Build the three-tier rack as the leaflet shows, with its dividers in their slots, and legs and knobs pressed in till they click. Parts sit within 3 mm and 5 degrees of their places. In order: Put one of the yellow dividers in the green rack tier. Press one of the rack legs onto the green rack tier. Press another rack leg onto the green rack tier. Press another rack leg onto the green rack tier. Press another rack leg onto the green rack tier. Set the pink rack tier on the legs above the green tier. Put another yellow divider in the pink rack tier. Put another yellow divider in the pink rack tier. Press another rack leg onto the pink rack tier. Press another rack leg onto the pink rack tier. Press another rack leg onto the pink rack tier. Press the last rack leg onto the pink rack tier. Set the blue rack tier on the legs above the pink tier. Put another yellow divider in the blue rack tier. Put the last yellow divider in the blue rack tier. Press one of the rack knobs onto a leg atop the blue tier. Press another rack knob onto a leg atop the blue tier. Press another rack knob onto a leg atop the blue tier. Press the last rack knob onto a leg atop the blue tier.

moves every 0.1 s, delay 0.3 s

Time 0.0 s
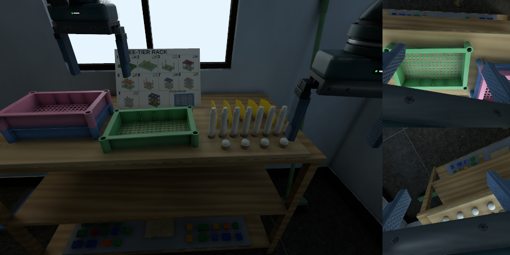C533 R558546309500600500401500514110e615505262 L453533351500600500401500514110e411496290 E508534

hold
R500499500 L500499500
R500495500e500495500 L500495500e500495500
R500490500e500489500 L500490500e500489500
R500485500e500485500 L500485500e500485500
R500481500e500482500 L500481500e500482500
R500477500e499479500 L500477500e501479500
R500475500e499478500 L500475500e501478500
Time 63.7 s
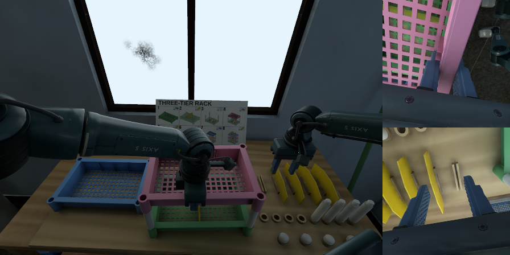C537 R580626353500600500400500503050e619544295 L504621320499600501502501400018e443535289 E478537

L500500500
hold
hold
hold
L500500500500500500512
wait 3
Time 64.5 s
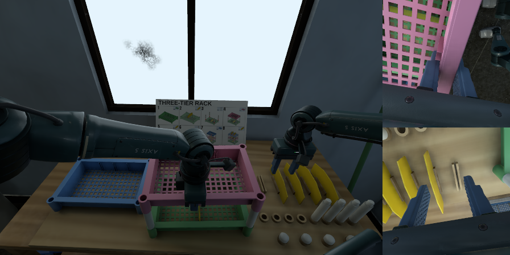C537 R580626353500600500400500503050e619544295 L504621320499600501502501400018e443535289 E478537

hold
L500498500
L500495500
L500489500
L500484500
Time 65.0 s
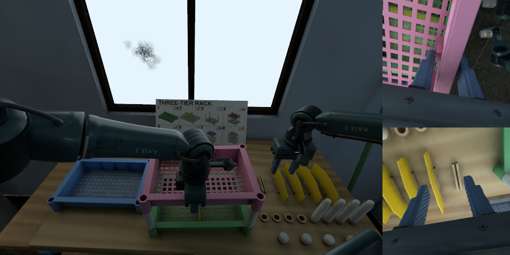C537 R580626353500600500400500503050e619544295 L504621320499600501502501400030e443535289 E478537

L500480500
L499477500499500500520
L494479501
L488483503500500500500
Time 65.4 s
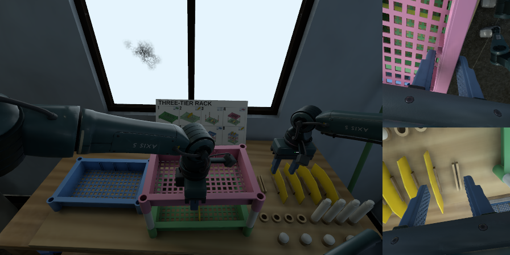C537 R580626353500600500400500503050e619544295 L504615320499600501502501400030e442531288 E478537

L475490506
L463496508500501500500
L454500511
L450501511
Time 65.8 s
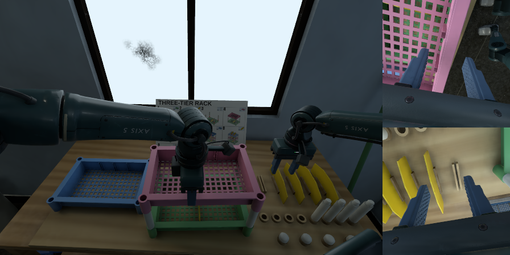C537 R580626353500600500400500503050e619544295 L500607321499600501502501400050e436527287 E478537

L448502512500501500500
L448502512
L449505512
L449509511499501500500
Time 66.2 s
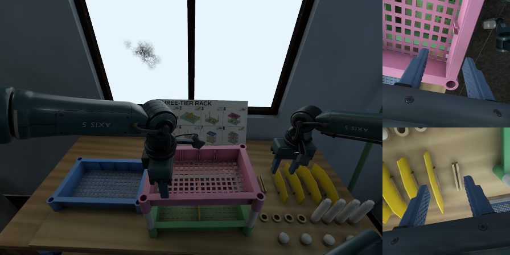C537 R580626353500600500400500503050e619544295 L480607326500600501501501400050e420527283 E478537

L449514511e477507489
L451518511
L452521511500501501500
L453522511
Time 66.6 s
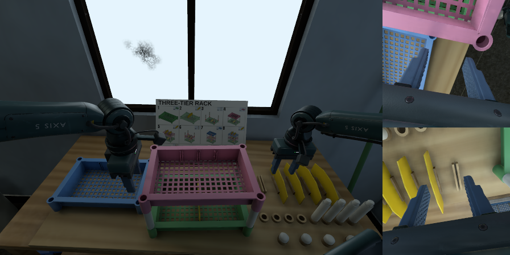C537 R580626353500600500400500503050e619544295 L457610331500600500499500400050e408530278 E478537

L453523511
L453523511
L455523510500501500500
L459521509
